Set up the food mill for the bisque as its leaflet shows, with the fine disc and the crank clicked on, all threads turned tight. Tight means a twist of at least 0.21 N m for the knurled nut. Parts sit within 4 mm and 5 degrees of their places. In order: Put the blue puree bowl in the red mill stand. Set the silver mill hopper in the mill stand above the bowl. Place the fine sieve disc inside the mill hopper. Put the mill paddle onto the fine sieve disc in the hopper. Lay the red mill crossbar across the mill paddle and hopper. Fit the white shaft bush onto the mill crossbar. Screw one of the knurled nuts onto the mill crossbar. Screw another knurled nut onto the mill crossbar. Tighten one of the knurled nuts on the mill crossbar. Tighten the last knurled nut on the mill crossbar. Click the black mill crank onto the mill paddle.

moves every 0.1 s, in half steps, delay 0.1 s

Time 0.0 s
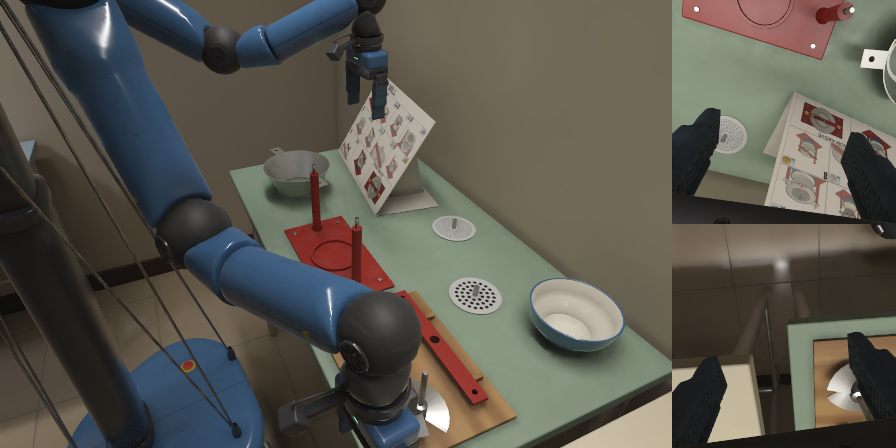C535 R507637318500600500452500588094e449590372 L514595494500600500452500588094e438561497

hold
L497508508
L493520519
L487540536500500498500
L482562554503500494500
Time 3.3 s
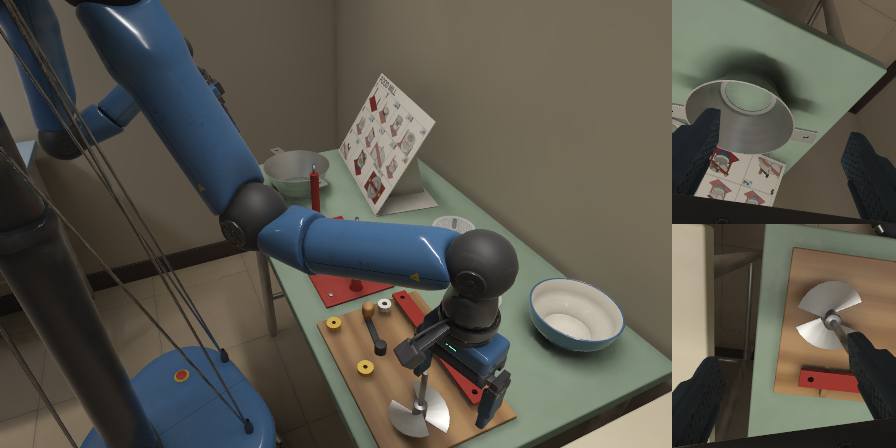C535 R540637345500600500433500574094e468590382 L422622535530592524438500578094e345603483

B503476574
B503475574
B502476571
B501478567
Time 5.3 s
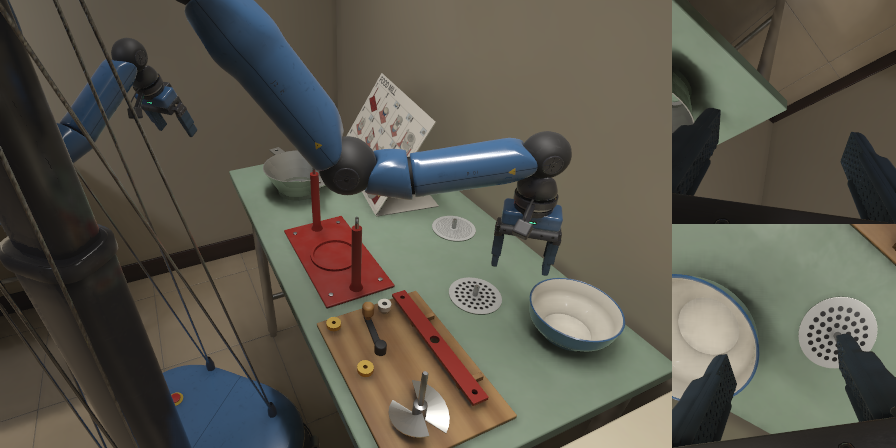C535 R585643412506600498406506535071e502589418 L391622532517592534410500543094e346603450

R536556493493490480500
R525544495494492484500
R513528497495494488500
R504514499499498493500
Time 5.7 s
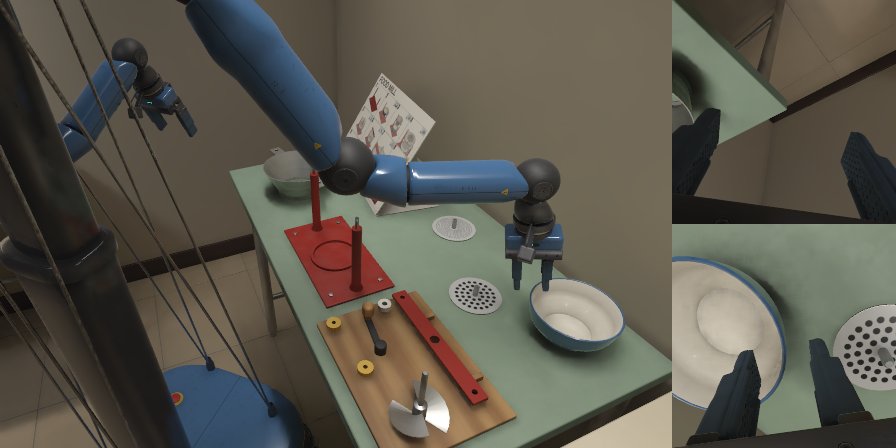C535 R592654411519598494406520528039e502589418 L392622532517592534410500543094e346603450

hold
hold
hold
R503512497
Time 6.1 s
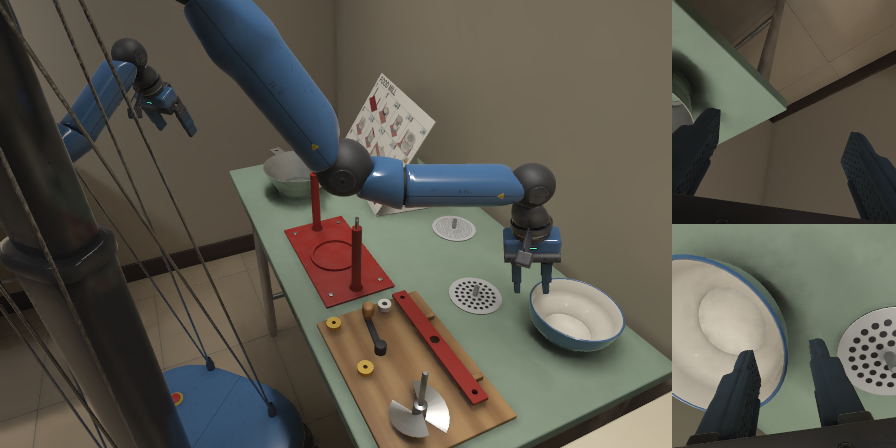C535 R592655410521598494406522527039e501590418 L391622532517592534410500543094e346603450

R506526495
R509536495
R509542495
R509538495
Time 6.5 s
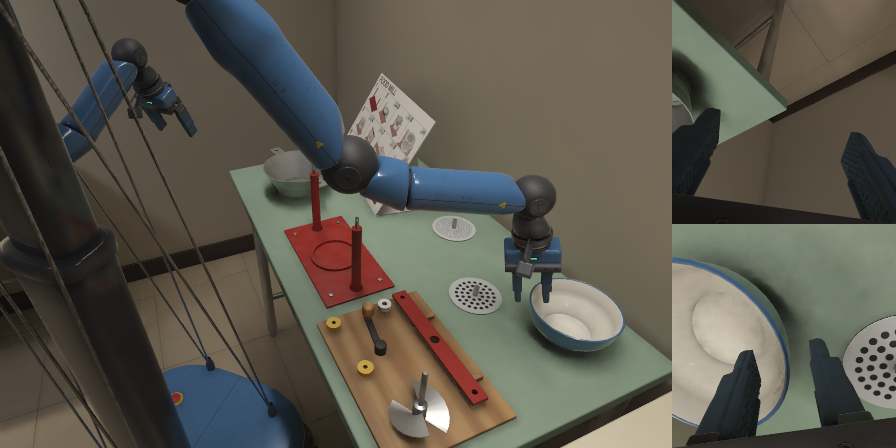C535 R594662410521598494406521527039e503588418 L391622532517592534410500543094e346603450

R506530498499500498460
R504518499
R502510499500500500500
R502502499
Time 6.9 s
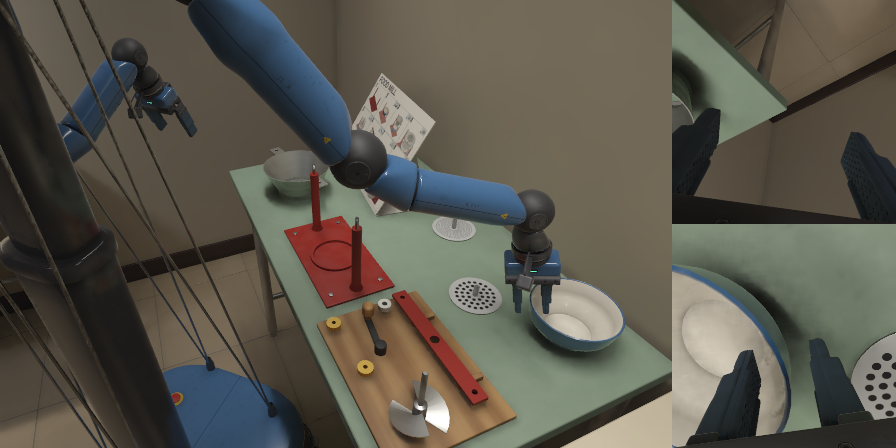C535 R595668409521598494406522527033e507586418 L391622532517592534410500543094e346603450

R500500500
hold
hold
hold
hold
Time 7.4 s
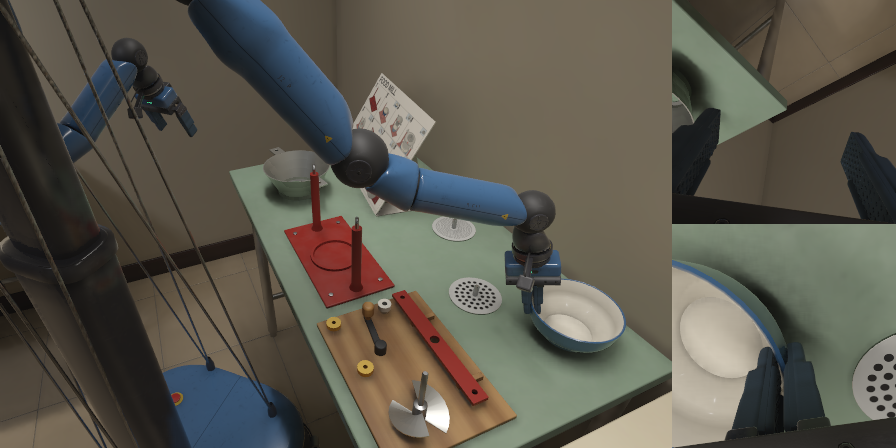C535 R595668409521598494406522527008e507585417 L391622532517592534410500543094e346603450

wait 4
R496482498
R493464501
R479444510
R458430522
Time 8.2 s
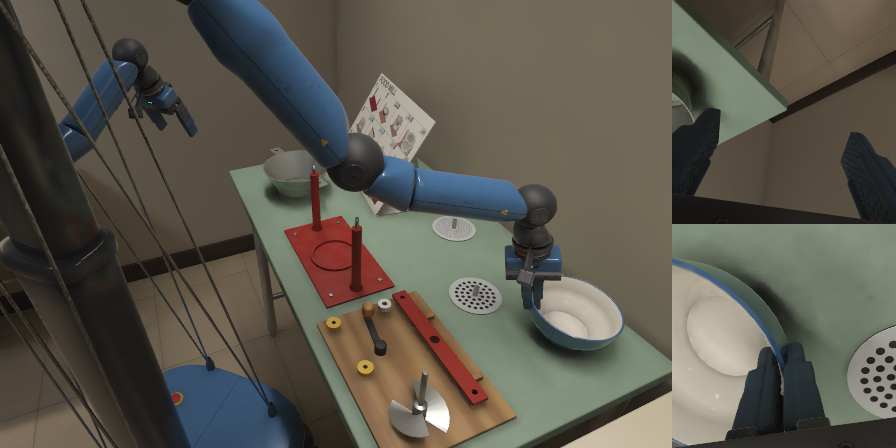C535 R594663409520598494406521528008e505587417 L392622532516592534410500543094e346603450

R432430540500502497500
R413438555
R404454566500502497500
R403464572
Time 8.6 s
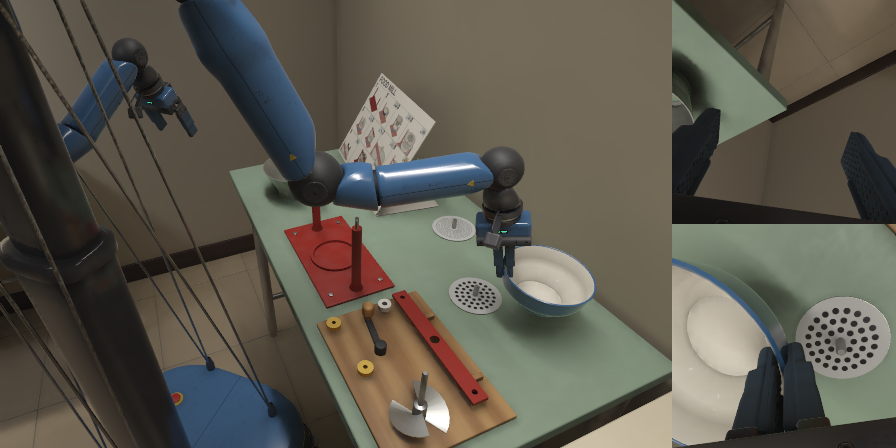C535 R578649419521598494407522529008e488597421 L391622532516592535410500543094e346603450

R403472572500502497500
R405476573
R404480576500502497500
R403482577500502497500
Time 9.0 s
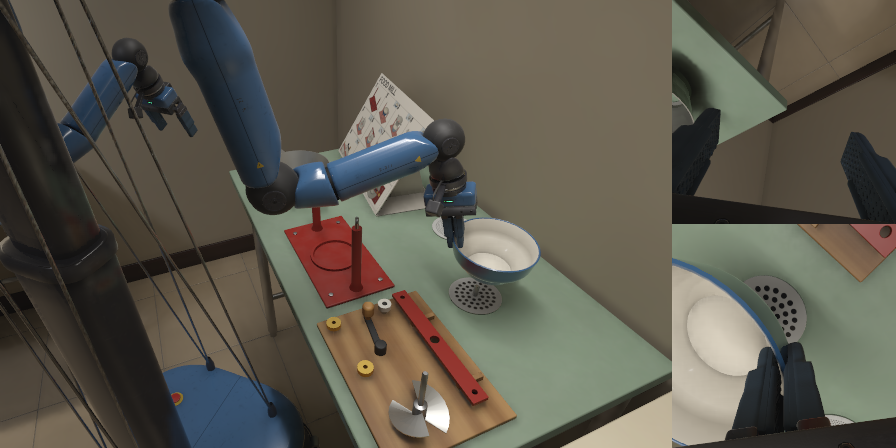C535 R559644433522597494407523530008e469603424 L392622532516592534410500543094e346603450

R402484576502502499500
R400486574502502499500
R399490573
R399494573500502500500
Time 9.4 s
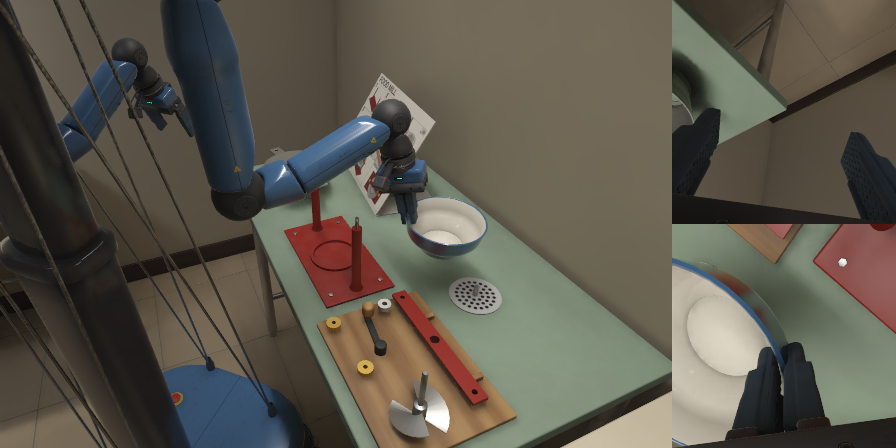C535 R535640452522597493408523532008e454604422 L391622532516592534410500543094e346603450

R396498570500504500500
R393500565
R389506558500502500500
R387514552
